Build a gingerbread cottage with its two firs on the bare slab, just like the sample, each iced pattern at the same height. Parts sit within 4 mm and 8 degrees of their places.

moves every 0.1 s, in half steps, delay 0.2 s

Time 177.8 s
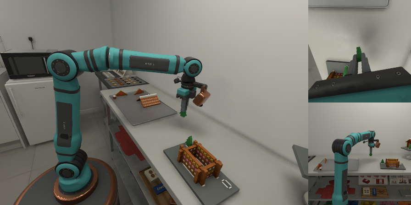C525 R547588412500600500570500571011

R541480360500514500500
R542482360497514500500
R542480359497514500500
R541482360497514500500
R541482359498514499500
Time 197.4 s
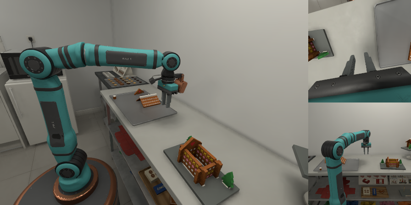C525 R520584419500600499445501584028

R443510635503494499500
R442510635503494499500
R442510635500492500500
R443510636
R443510636502494501500
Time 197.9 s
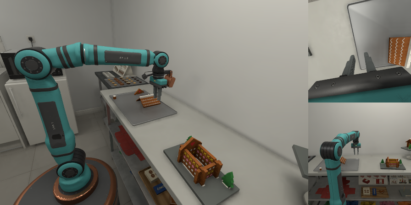C525 R509586447500600500442501581028

R443510637503494500500
R445510636503494500500
R443510636502494501500
R444510636502494501500
R442510636502492501500
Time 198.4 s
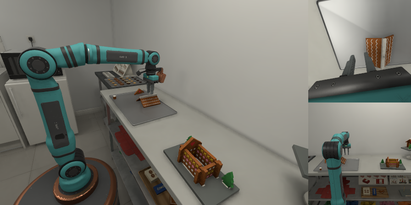C525 R497588475501600499438501578028

R443510637
R444510636503494500500
R444510636503494500500
R445510635502492501500
R444512637
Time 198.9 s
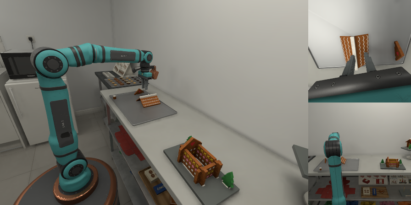C525 R486591502501600499434501575028

R445512636501494501500
R445518634501494501500
R449532622503492500500
R456546604501492501500
R470552571
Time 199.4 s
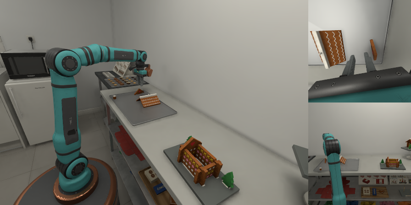C525 R475593530500600499431501572028

R484550541
R493534515
hold
hold
hold
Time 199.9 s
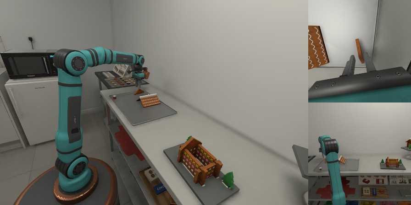C525 R470603542500600500429500570028

hold
hold
hold
R503498497
hold
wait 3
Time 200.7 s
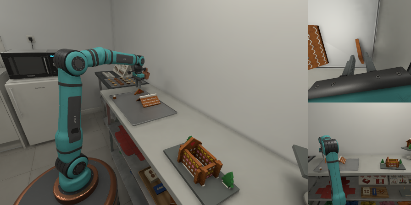C525 R470603542500600500429500570028

R497516497
R497536497
R499548499
R500548497
R500534497
R500522497
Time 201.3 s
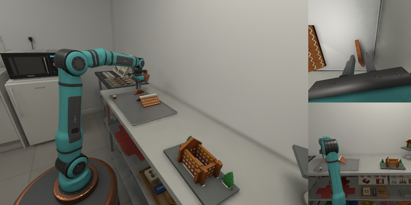C525 R470609542500600500429500570028

hold
hold
hold
R499498499501500499488
hold
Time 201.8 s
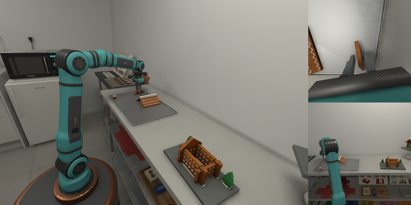C525 R470613542500600500429500570028

hold
hold
R499496499500500500484
hold
R500492497
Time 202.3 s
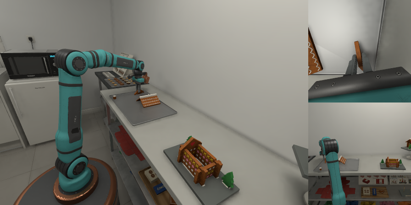C525 R470613542500600500429500570012

R500468497
R501436496
R506406480
R513392459500502500500
R528402425500504500500
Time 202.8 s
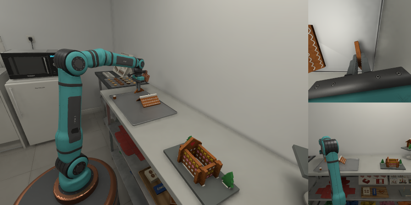C525 R470607542500600500429500570011

R540422398500506500500
R548446378500506500500
R551462371499508499500
R551470366
R553474366499506499500
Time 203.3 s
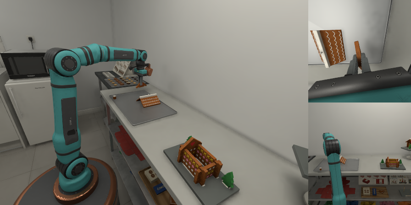C525 R477591525500600501431499572011

R552478365497506500500
R553478365500506500500
R552480364499506499500
R552480365498506499500
R551482364
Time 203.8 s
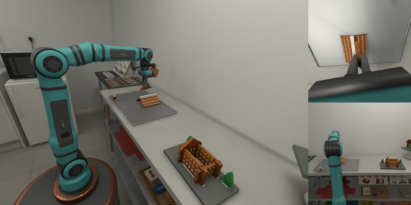C525 R488586498500600501434499575011

R553484364498506499500
R553486365
R553484364498506499500
R553486362498506499500
R553486363497506500500
